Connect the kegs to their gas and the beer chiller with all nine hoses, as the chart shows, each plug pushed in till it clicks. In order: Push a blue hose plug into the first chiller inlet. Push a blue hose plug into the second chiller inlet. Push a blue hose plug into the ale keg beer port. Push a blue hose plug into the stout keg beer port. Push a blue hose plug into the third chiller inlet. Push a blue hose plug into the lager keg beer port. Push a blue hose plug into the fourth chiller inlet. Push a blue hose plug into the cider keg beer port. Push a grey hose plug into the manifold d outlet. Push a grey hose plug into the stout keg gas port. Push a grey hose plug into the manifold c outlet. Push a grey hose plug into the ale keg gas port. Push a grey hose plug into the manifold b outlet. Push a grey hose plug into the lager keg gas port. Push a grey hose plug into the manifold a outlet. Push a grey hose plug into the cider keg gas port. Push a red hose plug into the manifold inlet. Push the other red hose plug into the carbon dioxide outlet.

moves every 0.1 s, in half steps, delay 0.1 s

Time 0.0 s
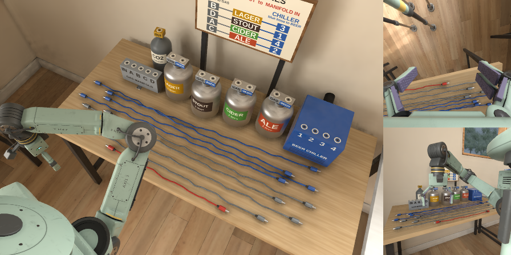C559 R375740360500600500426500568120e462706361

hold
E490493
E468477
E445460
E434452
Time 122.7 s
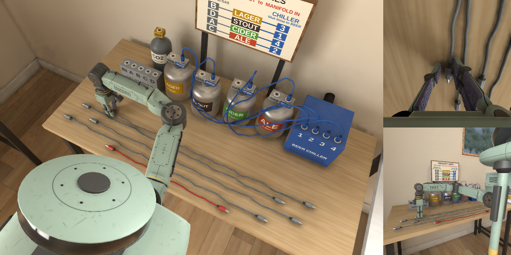C559 R409791446499600500455499411028e486735398

hold
R500500500500500500472
hold
hold
hold
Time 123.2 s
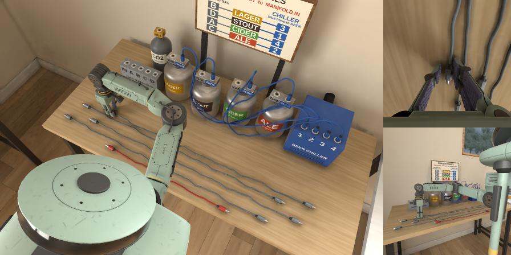C559 R409791446499600500455500411021e486735398

hold
hold
hold
hold
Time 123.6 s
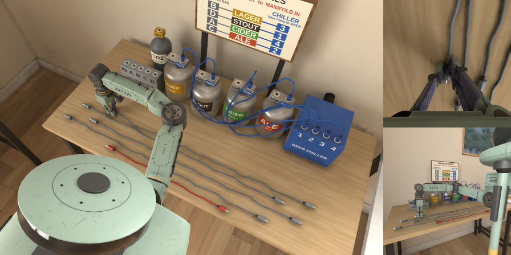C559 R409791446499600500455500411016e486735398

hold
hold
R503474501506482499500
R505446502513462495500
R513428502519444492500e517452489
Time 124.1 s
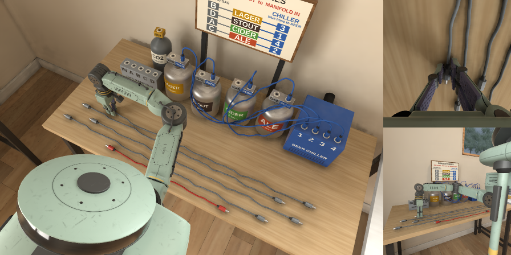C559 R410788447500600503462502408016e487732397

R520428503522436491500e526450484
R529434507525434487500e536454479
R534440509528434485500e542462476
R541446510531432481500e550464471
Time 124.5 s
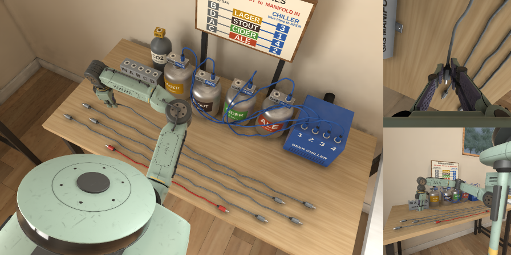C559 R413776447502598517500517401016e492725395

R545454513532436479500e556472468
R551460516534440475500e562474463
R555466519538444473500e565476457
R559470521542446469500e567478451
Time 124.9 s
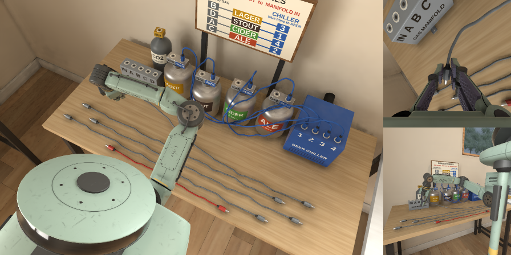C559 R423766450503591541547535419016e503718388

R559476526546450467500e566484449
R561480529548458463500e559482449
R563484535553464459500e556504457
R563488539553472454500e547520469
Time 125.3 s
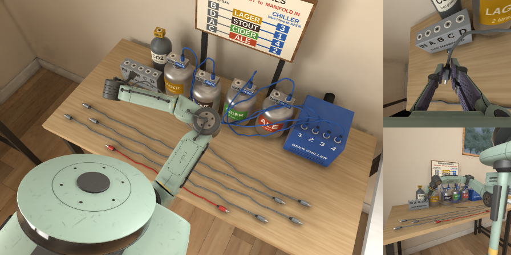C559 R435760455503573569579540454016e516714378

R561490543553482454500e532516479
R559492548553492450500
R556492552554500447500
R551496559549508447500
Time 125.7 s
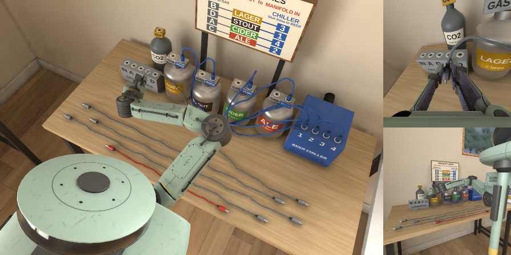C559 R448758464510540591595522479016e523716373

R546498562543512453500
R537498562532514463500
R528500558523512475500
R514500536511506487500
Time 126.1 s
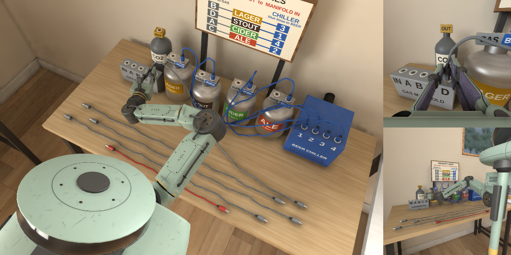C559 R457757476524506597597496476016e517719380

R506500515
hold
hold
hold
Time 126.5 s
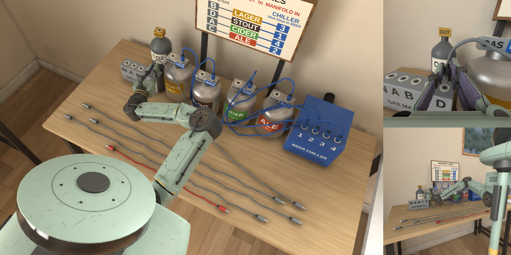C559 R459757481527499596596492473016e514720382

hold
hold
hold
R498506501
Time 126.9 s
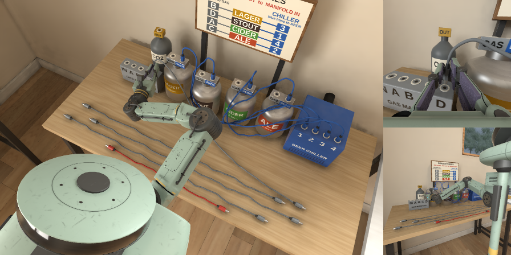C559 R459757481527499596596492473016e514720382

R497512504497500499500
R497514504
R498512501
R499516498498500501500
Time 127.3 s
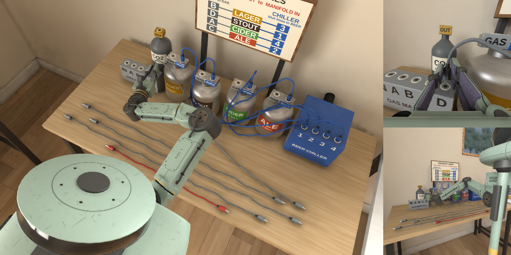C559 R459759482527500596596491473016e514721383

R500522500
R500528500496500502500
R500532500496500500500
R500536500494500501500e496508505
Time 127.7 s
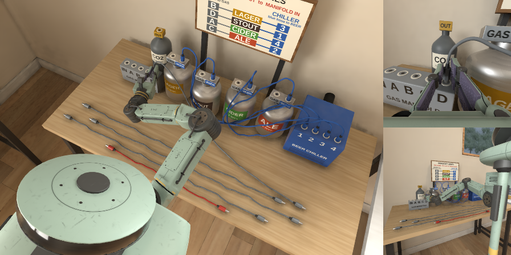C559 R458762481527501596596492473016e514723383

R502536499492502502500
R502538499
R503538501489500501500
hold
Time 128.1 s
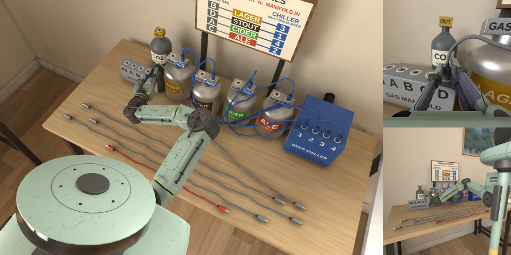C559 R458765481528501596596493472016e513725384

R503530501491500500500
R503522501493500499500
R503514501496500500500
R503506501497500499500
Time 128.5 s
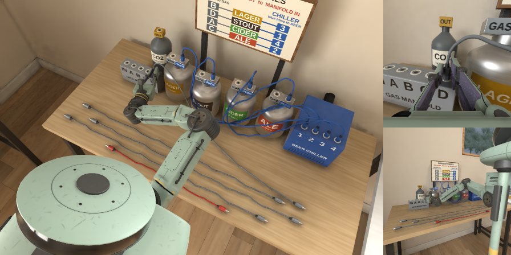C559 R458765481527501596596492473016e513725384

R501500502499500498500
R501498502
hold
hold
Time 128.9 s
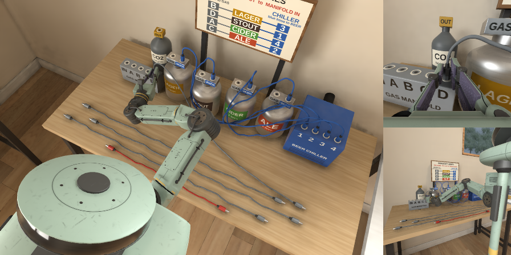C559 R458765481527501596596492473016e513724384

R503498501500500500512
hold
R500500500
hold
